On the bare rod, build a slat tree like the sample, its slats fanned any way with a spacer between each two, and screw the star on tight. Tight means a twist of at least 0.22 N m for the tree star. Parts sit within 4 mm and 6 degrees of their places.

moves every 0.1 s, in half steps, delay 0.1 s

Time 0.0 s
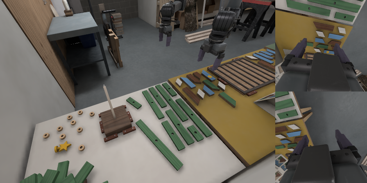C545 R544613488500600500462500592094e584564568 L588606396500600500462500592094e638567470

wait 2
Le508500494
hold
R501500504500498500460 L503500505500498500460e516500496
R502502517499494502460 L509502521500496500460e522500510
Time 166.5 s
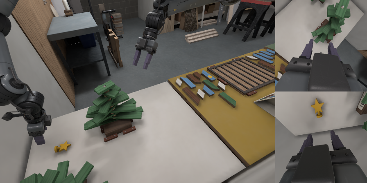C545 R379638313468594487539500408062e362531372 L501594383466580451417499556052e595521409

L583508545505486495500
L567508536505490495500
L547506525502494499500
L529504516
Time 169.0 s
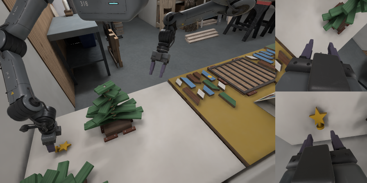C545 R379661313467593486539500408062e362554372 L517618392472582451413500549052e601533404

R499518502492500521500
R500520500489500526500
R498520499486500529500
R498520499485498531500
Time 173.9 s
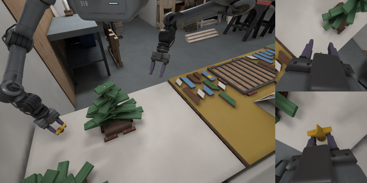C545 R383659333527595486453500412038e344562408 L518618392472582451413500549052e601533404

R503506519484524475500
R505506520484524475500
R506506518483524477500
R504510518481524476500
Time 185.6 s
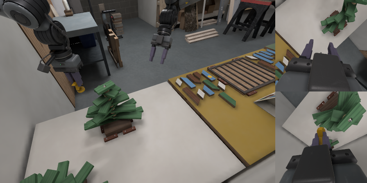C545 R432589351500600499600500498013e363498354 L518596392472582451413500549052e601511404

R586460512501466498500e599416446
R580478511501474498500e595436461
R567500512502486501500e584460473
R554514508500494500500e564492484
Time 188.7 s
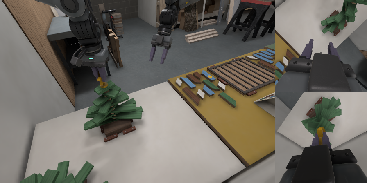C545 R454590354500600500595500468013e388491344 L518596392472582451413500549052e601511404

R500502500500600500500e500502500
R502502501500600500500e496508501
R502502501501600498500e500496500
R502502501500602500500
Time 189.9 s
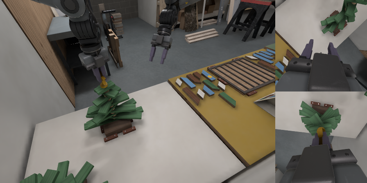C545 R454590354500600500414500450013e387494345 L518596393472582451413500549052e601511404

R501502498500558500540
R501502498498522499540
R501502498498504499540
R501502498498500499540
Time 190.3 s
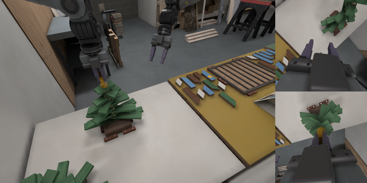C545 R454590354500600500403500474020e387495345 L518595392472582451413500549052e601511404

R501502498500498500540
R500500500500498500540
R500500500500500500531
hold
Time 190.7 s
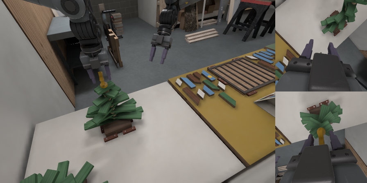C545 R454591354500600500403500474070e387495345 L518595392472582451413500549052e601511404

hold
hold
hold
R500500500500454500500
R500500500500410500500
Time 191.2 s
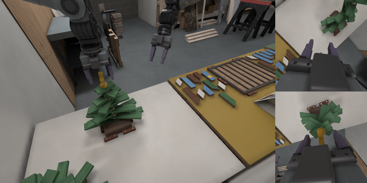C545 R454591354500600500408500461080e388494345 L518595392472582451413500549052e601511404

R500498500500396500500e505474495
R500500500500396500500
R500500500500396500500e514470495
R500500500500396500500
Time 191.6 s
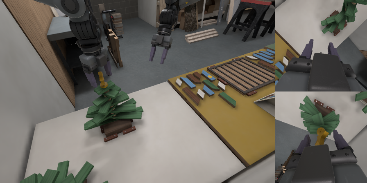C545 R454591354500600500463500407080e390488344 L518596392472582451413500549052e601511404

R500500500500396500500e513468497 Le501500498
R500500500500396500500
R500500500500396500500
R500500500500396500500e517470498
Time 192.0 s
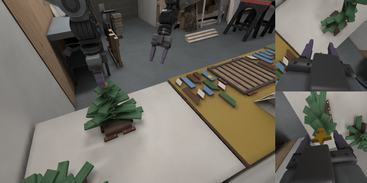C545 R454591354500600500541500409080e393482343 L518595392472582451413500549052e601511404

R500500500500394500500
R500498500500394500500
R500500500500396500500e518470501
R500500500500396500500e508486500
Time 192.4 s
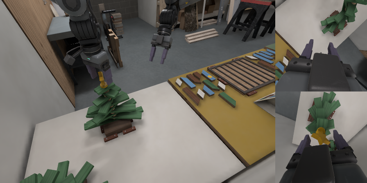C545 R454591354500600500594500466080e397475343 L518596392472582451413500549052e601511404

R500500500500396500500
R500500500500396500500e498500499
R500500500500396500500e500500500
R500500500500396500500e498504499
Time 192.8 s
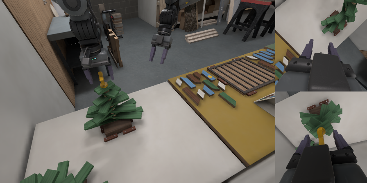C545 R454591354500600500590500544080e398475343 L518596392472582451413500549052e601511404

R500500500498396499500e500500500
R500500500500396500500e502496501
R500500500500394500500e496502501
R501498498500396500500e500498500
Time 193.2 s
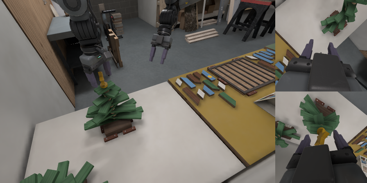C545 R454591354500600500530500595080e397475343 L518596392472582451413500549052e601511404

R500500500500396500500e498504499
R500500500500396500500
R499502502500396500500e500502500
R500500500500396500460e500500500
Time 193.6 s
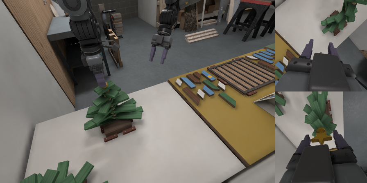C545 R454590354500600500453500588080e398474343 L518595392472582451413500549052e601511404

R500500500500396500460e500500500
R500498500500396500460e502498501
R500500500500394500500
R500500500500402500500
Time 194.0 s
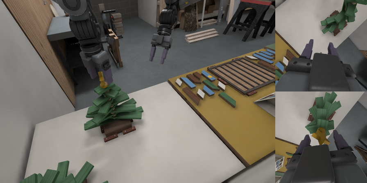C545 R454591354500600500404500528070e399473343 L518596392472582451413500549052e601511404

R500500500500440500460
R500500500500480500460
R500500500500498500460
R500500500500500500473
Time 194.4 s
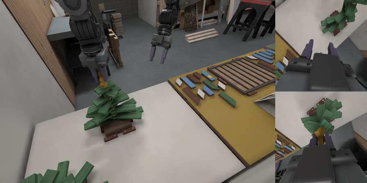C545 R454590354500600500400500501014e400471343 L518595392472582451413500549052e601511404

hold
hold
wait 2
R500500500500544500500
R500500500500588500500
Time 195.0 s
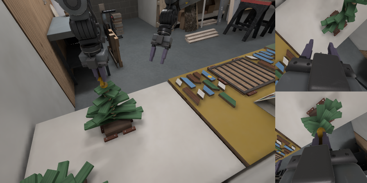C545 R454590354500600500401500514013e400472343 L518595392472582451413500549052e601511404

R500500500500602500500
R500500500500602500500
R500500500501604498500
R500500500501604498500
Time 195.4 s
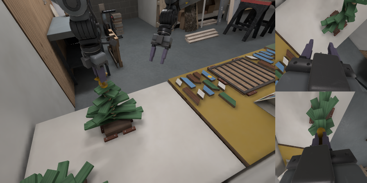C545 R454591354500600500440500580013e395479343 L518595392472582451413500549052e601511404

R500500500500602500500
R500500500500602500500
R500500500501602498500
R500500500500604500500
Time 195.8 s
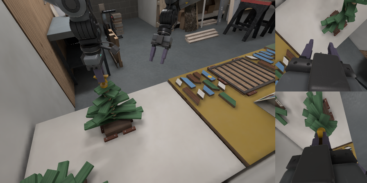C545 R454591354500600500514500599013e391486343 L518595392472582451413500549052e601511404

R501500498500604500500
R501500498501604498500
R501500498498604499500e491522504
R501500498500602500500e500500500
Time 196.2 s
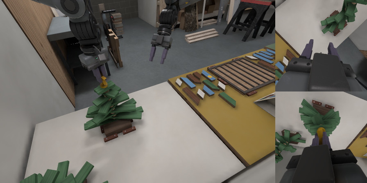C545 R454591354500600500581500559013e388492344 L518595393472582451413500549052e601511404

R501500498500602500500e502494499
R500500500498604499500e500502500
R501500498498604499500e498498499
R501500498500604500500e502502501
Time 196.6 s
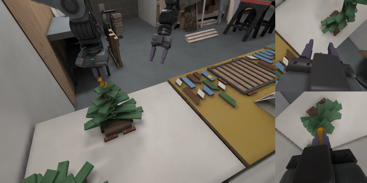C545 R454591354500600500599500485013e388491344 L518595393472582451413500549052e601511404

R501500498500602500500e500500500
R501500498498602499500e502494499
R501500498500602500500
R501502498500602500500e504496499
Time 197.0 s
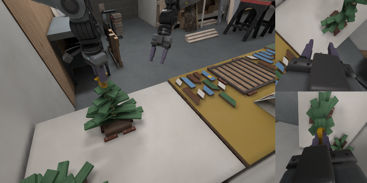C545 R454591354500600500559500420013e388492344 L518596392472582451413500549052e601511404

R500502500498604499500e502492499
R500502500500604500500e496506501
R500502500500604500500e498500499
R500502500500604500500
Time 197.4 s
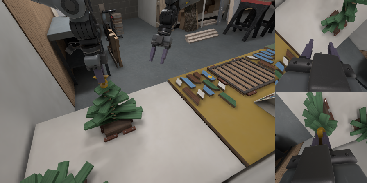C545 R454591354500600500484500401013e389491344 L518596392472582451413500549052e601511404

R500502500500602500500e498498499
R500502500500602500500e502492499
R500502500500604500500
R500502500500596500540
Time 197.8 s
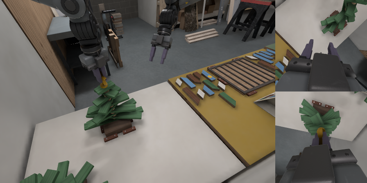C545 R454591354500600500419500441013e388492344 L518596392472582451413500549052e601511404

R500502500500560500540e493514502
R500502500500520500540
R500502500500502500540
R500500500500500500540
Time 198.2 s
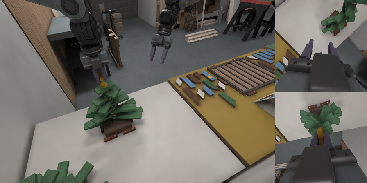C545 R454591354500600500406500465035e388494345 L518595392472582451413500549052e601511404

R500500500500500500540
R500500500500498500531
hold
hold
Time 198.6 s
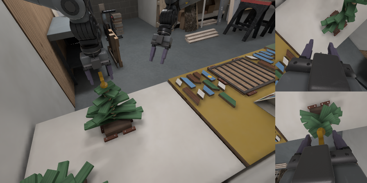C545 R454591354500600500407500464080e388494345 L518595392472582451413500549052e601511404

hold
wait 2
R500500500500458500500
R500500500500414500500
R500500500500398500500e514472495
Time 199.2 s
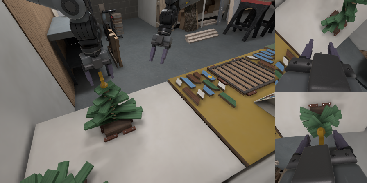C545 R454591354500600500423500437080e388492344 L518595392472582451413500549052e601511404

R500498500500396500500
R500500500500396500500e514466495
R500500500500398500500
R500500500500398500500
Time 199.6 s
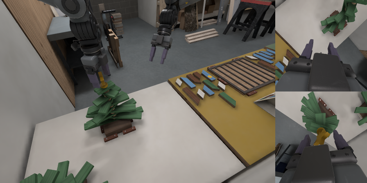C545 R454591354500600500491500400080e392485343 L518595392472582451413500549052e601511404

R500500500500398500500
R500498500500398500500e517470498
R500500500500396500500
R500500500500396500500e521466499
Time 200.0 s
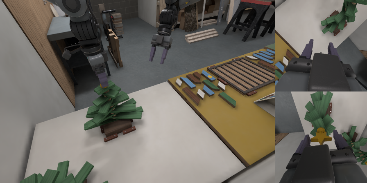C545 R454591354500600500564500423080e395479343 L518596392472582451413500549052e601511404

R500500500500398500500
R500500500500398500500e506490500
R500500500500398500500
R500500500500398500500e500500500
